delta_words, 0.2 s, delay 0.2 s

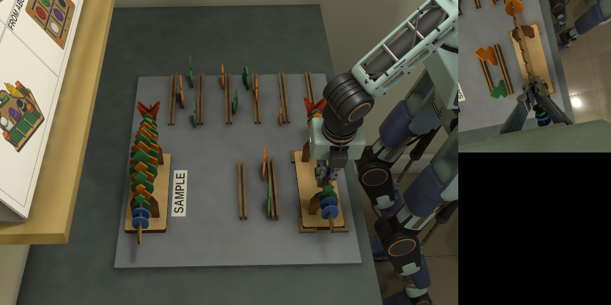R 190 987 878, -2 98 22, 100 2 1, 3. Base. Camera 1097, -1 72 70, 100 1 0

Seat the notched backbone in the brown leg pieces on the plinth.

R left 1 near 3 tipaway 0 close 3
